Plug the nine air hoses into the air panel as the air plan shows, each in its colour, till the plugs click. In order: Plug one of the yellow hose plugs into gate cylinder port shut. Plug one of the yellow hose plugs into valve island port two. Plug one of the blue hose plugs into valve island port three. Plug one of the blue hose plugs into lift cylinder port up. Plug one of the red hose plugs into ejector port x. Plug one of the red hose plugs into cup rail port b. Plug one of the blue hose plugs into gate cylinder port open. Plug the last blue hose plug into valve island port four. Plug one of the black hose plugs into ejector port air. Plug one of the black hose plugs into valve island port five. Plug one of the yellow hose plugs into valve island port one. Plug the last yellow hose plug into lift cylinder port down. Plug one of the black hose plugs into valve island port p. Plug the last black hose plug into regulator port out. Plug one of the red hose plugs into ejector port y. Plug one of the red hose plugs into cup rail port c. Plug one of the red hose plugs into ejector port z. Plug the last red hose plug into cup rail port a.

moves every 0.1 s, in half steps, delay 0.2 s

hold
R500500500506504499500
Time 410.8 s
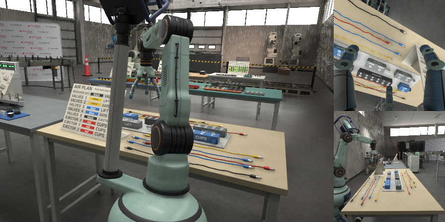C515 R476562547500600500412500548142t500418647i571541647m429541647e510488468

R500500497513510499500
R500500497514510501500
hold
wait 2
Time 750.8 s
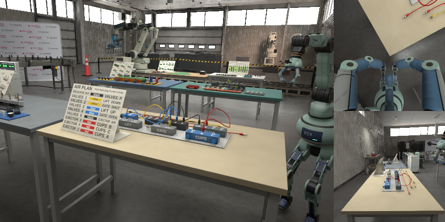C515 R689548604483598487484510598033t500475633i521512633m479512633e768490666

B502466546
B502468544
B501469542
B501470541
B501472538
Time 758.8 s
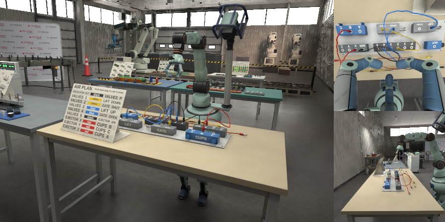C515 R516548623490598481445510583033t500475633i521512633m479512633e562490712

hold
hold
hold
R516506505498498499500
R536512509498494496500
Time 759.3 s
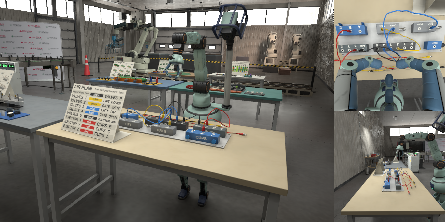C515 R516548623490598481445510583033t500475633i521512633m479512633e562490712

R555518513495490494500
R570524516494486491500
R586528521492480487500
R598534524492476484500
R609538527490472480500
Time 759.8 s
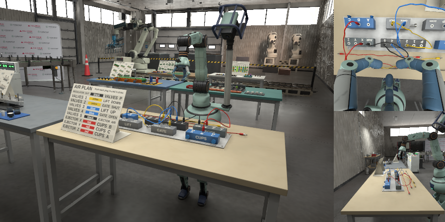C515 R533554627499597476437518575033t500475633i521512633m479512633e567486722

R612538527489468477500
R610540525492468477500
R608548524493468475500
R603560518494466474500
R595572512494468474500
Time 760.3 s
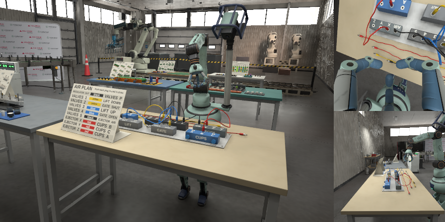C515 R563565634525593472424537553033t500475633i521512633m479512633e571484732

R580586506495470476500
R569600500496472478500
R556608494500476480500
R544614490499480484500
R535614489
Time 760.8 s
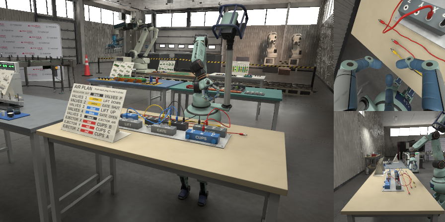C515 R585589636550584479422554531033t500475633i521512633m479512633e568487719

R531610488498498496500
R527594490500500497500
R521578491
R516560495
R511542495
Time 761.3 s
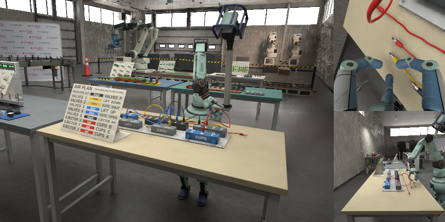C515 R594616633555582482423558527033t500475633i521512633m479512633e565496697

R507522497
hold
R500500500
hold
hold
Rt500504500i497498500m503499500
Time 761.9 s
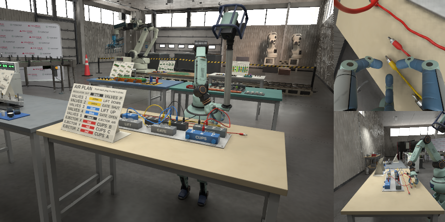C515 R595622632554582481423558527033t500475633i521512633m479512633e565499692

R503502500500506500500t500504498i495497497m505497497
R504506501500512500500t500503500i498499500m502499500
R504508501500512500500t500504497i493496496m507496496
R506510502500512500500t500498501i501501501m499500501
R504510501499514502500t500503499i495497498m505497498
R504508501500514500500t500499502i503502502m497502502
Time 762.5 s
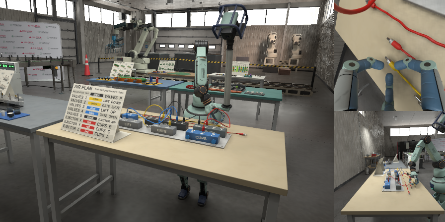C515 R596623632553582477425558533022t500480631i516509631m484509631e565498693

R506508502500514500500
R506510502500514500500
R503510502
R500510500
R498510499
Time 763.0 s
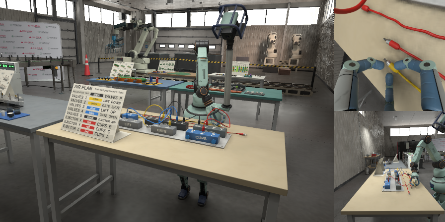C515 R597626633549582471430557542025t500479633i518510632m482510632e566499692

R500510500
R500510500
R500510500
R500500500
Ri500501501
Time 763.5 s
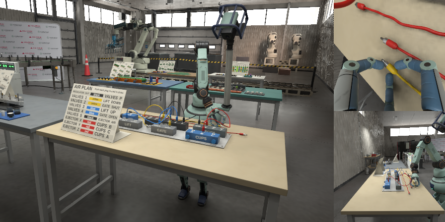C515 R597629633549582471430557542025t500479633i518510632m482510632e566500690

Ri500501501
hold
Rm499501501
hold
Rt500505500i496498500m503498501
R498500499m504498500
R497500498t500505500i495498500
R497500498t500504500i496497500m505498500
